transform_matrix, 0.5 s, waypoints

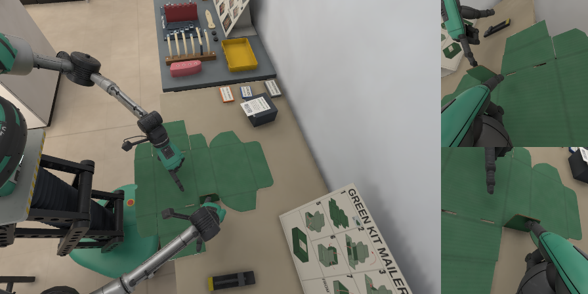R 512 -214 873, -14 -31 -94, 39 86 -34, 96, tips 17 -31 114, 27 143 97, 6 40 64, -10 38 59, -21 38 55. L 416 26 845, -4 8 -100, -46 88 9, 96, tips 18 29 115, 27 -144 97, 5 -41 64, -10 -38 59, -21 -38 54. Base. Camera 515 -366 1645, 12 49 -86, 98 -20 2
right matrix: -0.911 0.390 -0.136 0.512 0.413 0.858 -0.307 -0.214 -0.003 -0.335 -0.942 0.873; gripper: 0.096; thumb: 0.017 -0.031 0.114; index: 0.027 0.143 0.097; middle: 0.006 0.040 0.064; ring: -0.010 0.038 0.059; little: -0.021 0.038 0.055
left matrix: -0.888 -0.458 -0.044 0.416 -0.460 0.885 0.077 0.026 0.004 0.089 -0.996 0.845; gripper: 0.096; thumb: 0.018 0.029 0.115; index: 0.027 -0.144 0.097; middle: 0.005 -0.041 0.064; ring: -0.010 -0.038 0.059; little: -0.021 -0.038 0.054
base: 0.000 0.000 0.000

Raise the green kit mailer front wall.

right matrix: -0.911 0.389 -0.136 0.510 0.412 0.857 -0.311 -0.241 -0.004 -0.339 -0.941 0.881
left matrix: -0.976 -0.216 -0.003 0.422 -0.216 0.975 0.047 0.018 -0.007 0.046 -0.999 0.853; thumb: 0.017 0.032 0.114; index: 0.027 -0.143 0.097; middle: 0.005 -0.040 0.064; little: -0.021 -0.038 0.055
